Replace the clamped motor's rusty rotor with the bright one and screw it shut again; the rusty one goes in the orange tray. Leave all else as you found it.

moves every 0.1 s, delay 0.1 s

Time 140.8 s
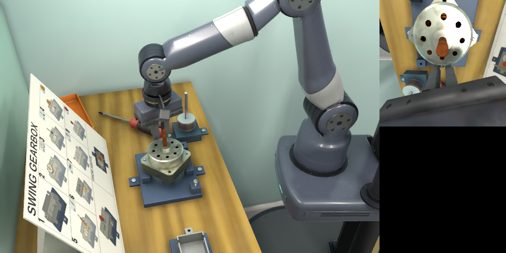C540 R478680452500600500411500454014e553584465

R503499501500546501500
R503499500501540501493
R501500500500508500500
R499500500500473499500
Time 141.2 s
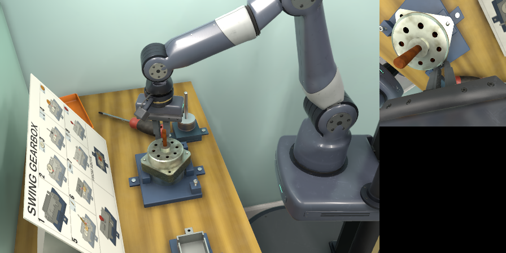C540 R479680452500600500402500518010e554583465

R498500500500456500500
R498500500499453500497
R498500500499453499497
R499500500500460500504
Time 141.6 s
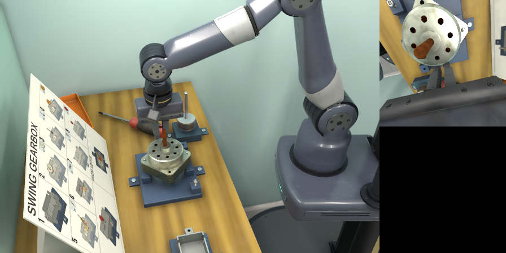C540 R478680452500600500406500467010e553584465

R501500500500492500500
R502500501500526500500
R502499501500544501500
R503499501501547501500
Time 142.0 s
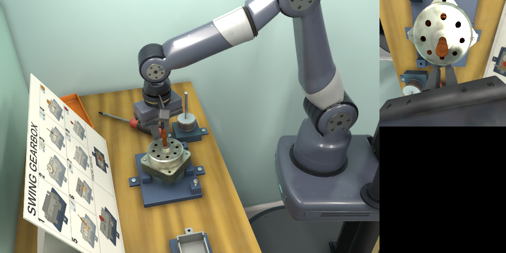C540 R478680452500600500411500454014e553584465

R503499501500546500500
R502500501500540500493
R501500501500508500500
R499499500500473500500
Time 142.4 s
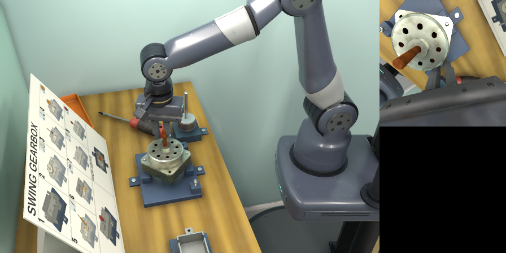C540 R479680452500600500402500519011e554584465

R498499500500457500500
R498499500499453500500
R498499500499453500497
R499499499500456500497
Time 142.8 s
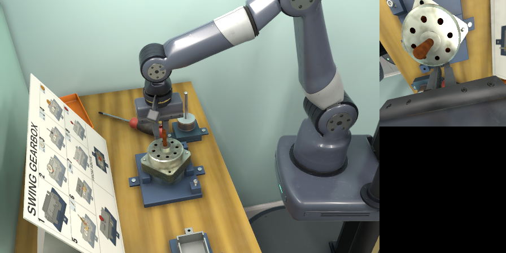C540 R478680452500600500405500467010e553584465

R500499500500473500497
R501499500500490500500
R501499501500498500497
R501499501500500500497
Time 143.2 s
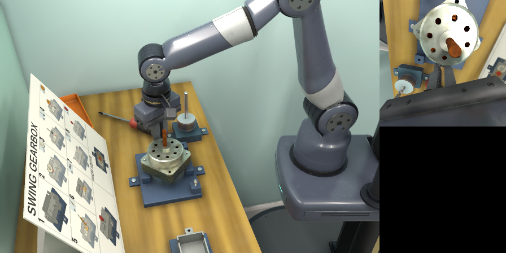C540 R478680452500600500427500432010e553584465

R501499501500500500497
R501499501500500500497
R502499501500500500497
R502499501500500500497
hold
R502499501500504500510
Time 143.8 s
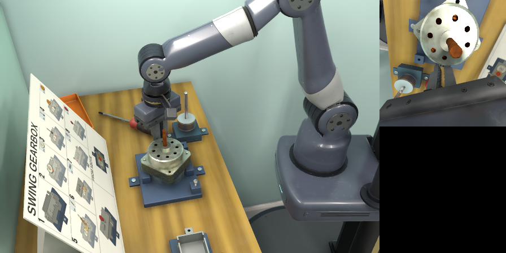C540 R478680452500600500427500431010e553584465

R502499501500520500504
R502499501500537500500
R503500501500544500500
R503500501500546500500
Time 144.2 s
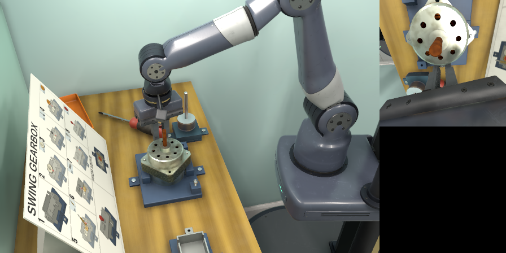C540 R478680452500600500407500463014e553584465

R503500501500546500500
R502500501500541500493
R501499501500508500500
R499499501500473500500
